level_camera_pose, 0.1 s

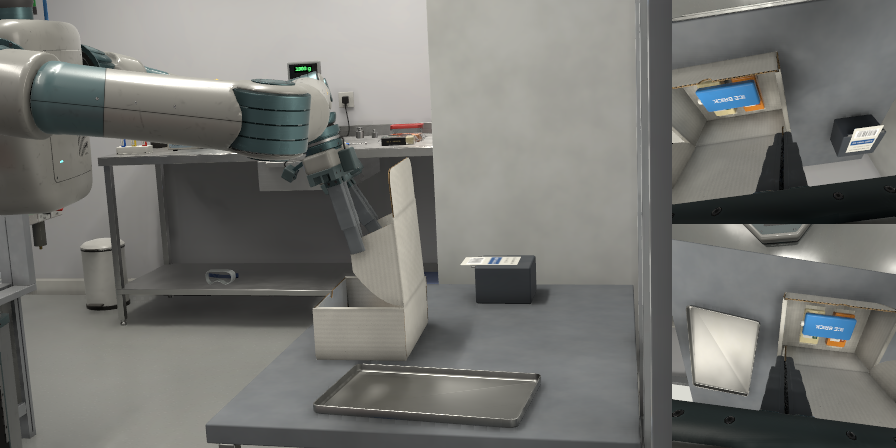R 16 321 1673, 26 96 -7, 27 0 96, 2. L 63 345 1881, 52 85 -13, 25 0 97, 2. Base. Camera 1366, -1 17 99, 100 6 0
R504580668526596493527500596002 L516586720552585487525500597002 B500500500

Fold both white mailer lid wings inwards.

R500584671541590487534498594000 L512590720565575486518502598000
